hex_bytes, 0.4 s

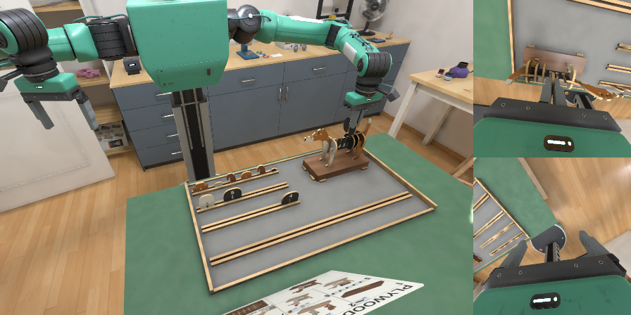R -426 296 505, 0 100 0, -100 0 7, 110. L 410 460 727, 0 100 0, -95 0 -31, 5. Base. Camera 687, -2 64 77, 100 3 0

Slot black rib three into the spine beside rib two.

8078008038008008000007CD7DF8888027FC7ECFF8800800800
